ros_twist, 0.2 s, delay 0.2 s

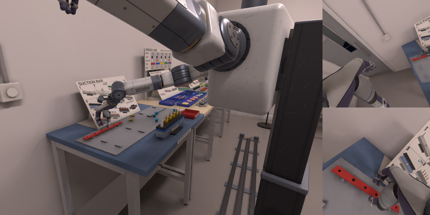R 689 145 902, 0 0 -100, 98 20 0, 36, tips 15 21 124, 23 73 125, 6 72 125, -10 40 66, -22 40 59. L 353 353 1378, 0 0 -100, -88 -48 0, 96, tips 15 12 123, 21 -106 124, 4 -106 125, -13 -107 122, -28 -104 102. Base. Camera -115 624 1257, 62 -74 -28, -77 -64 1

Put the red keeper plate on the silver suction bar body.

right_twist: {linear: {x: 0.003, y: -0.005, z: -0.059}, angular: {x: 0.00, y: 0.00, z: 0.00}}
right_gripper: {position: 0.036}
right_thumb: {thumb_x: 0.000, thumb_y: 0.000, thumb_z: 0.000}
right_index: {index_x: 0.000, index_y: 0.000, index_z: 0.000}
right_middle: {middle_x: 0.000, middle_y: 0.000, middle_z: 0.000}
right_ring: {ring_x: 0.000, ring_y: 0.000, ring_z: 0.000}
right_little: {little_x: 0.000, little_y: 0.000, little_z: 0.000}
left_twist: {linear: {x: 0.000, y: 0.000, z: 0.000}, angular: {x: 0.00, y: 0.00, z: 0.00}}
left_gripper: {position: 0.096}
left_thumb: {thumb_x: 0.000, thumb_y: 0.000, thumb_z: 0.000}
left_index: {index_x: 0.000, index_y: 0.000, index_z: 0.000}
left_middle: {middle_x: 0.000, middle_y: 0.000, middle_z: 0.000}
left_ring: {ring_x: 0.000, ring_y: 0.000, ring_z: 0.000}
left_little: {little_x: 0.000, little_y: 0.000, little_z: 0.000}
cmd_vel: {linear: {x: 0.000, y: 0.000}, angular: {z: 0.00}}
